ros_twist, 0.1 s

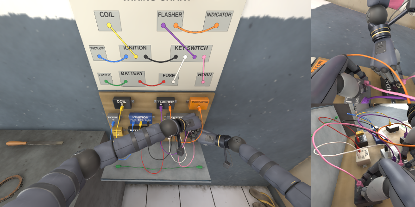R 590 -228 116, 63 27 -73, 5 92 38, 0, tips 14 37 125, 16 59 126, 7 45 65, -10 43 57, -21 41 52. L 587 -200 231, 63 -23 -74, -5 94 -34, 0, tips 8 -36 125, 18 -55 126, 7 -45 63, -10 -43 56, -22 -42 51. Base. Head 0 39. Camera 134 -1 742, 78 -1 -62, -1 -100 0

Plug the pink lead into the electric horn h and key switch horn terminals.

right_twist: {linear: {x: 0.040, y: -0.009, z: 0.000}, angular: {x: 0.00, y: 0.00, z: 0.00}}
right_gripper: {position: 0.000}
right_thumb: {thumb_x: 0.000, thumb_y: 0.050, thumb_z: -0.020}
right_index: {index_x: 0.010, index_y: -0.040, index_z: -0.020}
right_middle: {middle_x: 0.000, middle_y: 0.000, middle_z: 0.000}
right_ring: {ring_x: 0.000, ring_y: 0.000, ring_z: 0.000}
right_little: {little_x: 0.000, little_y: 0.000, little_z: 0.000}
left_twist: {linear: {x: 0.040, y: 0.011, z: 0.000}, angular: {x: 0.00, y: 0.00, z: 0.00}}
left_gripper: {position: 0.000}
left_thumb: {thumb_x: 0.020, thumb_y: -0.090, thumb_z: -0.060}
left_index: {index_x: 0.030, index_y: 0.090, index_z: -0.070}
left_middle: {middle_x: 0.000, middle_y: 0.000, middle_z: 0.011}
left_ring: {ring_x: 0.000, ring_y: 0.000, ring_z: 0.000}
left_little: {little_x: 0.000, little_y: 0.000, little_z: 0.000}
cmd_vel: {linear: {x: 0.000, y: 0.000}, angular: {z: 0.00}}
head: {pan: 0.00, tilt: 0.00}
